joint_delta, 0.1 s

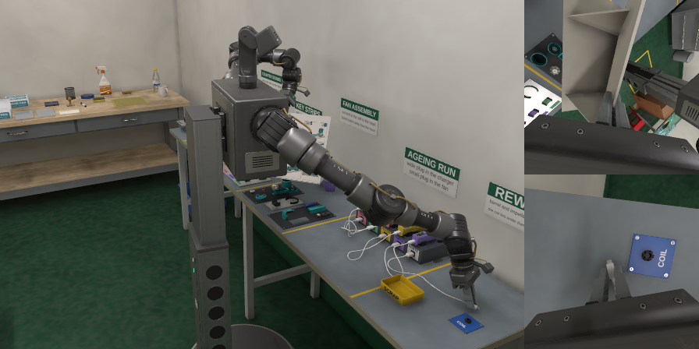R joints 50 35 -42 32 -47 -44 112, 619 -564 827, 17 -30 -94, -86 -51 0, 12. L joints 142 69 -137 116 -84 46 -88, 333 417 1197, -31 -39 -86, -54 -67 50, 3. Torso joints 872. Base. Camera -380 -1553 1782, 27 88 -38, 95 -30 -1

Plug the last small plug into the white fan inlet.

R477560490680407458616488 L502501500499497503497498 B500500500
